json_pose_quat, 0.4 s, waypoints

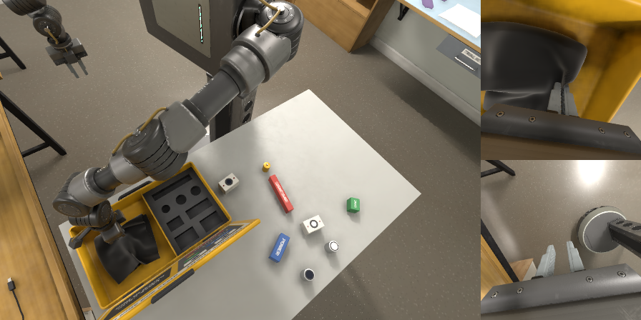R 318 -421 149, 0 0 -100, -97 25 0, 24. L 619 129 30, 0 0 -100, -26 -97 0, 3. Camera 546 493 875, -41 -24 -88, -62 78 9
{"right": {"position": [0.318, -0.421, 0.149], "rotation": [0.003, -0.611, 0.792, 0.001], "gripper": 0.024}, "left": {"position": [0.619, 0.129, 0.030], "rotation": [0.001, -0.991, 0.132, -0.001], "gripper": 0.003}}

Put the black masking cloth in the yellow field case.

{"right": {"position": [0.319, -0.421, 0.149], "rotation": [0.002, -0.611, 0.792, 0.001]}, "left": {"position": [0.619, 0.130, 0.029], "gripper": 0.021}}
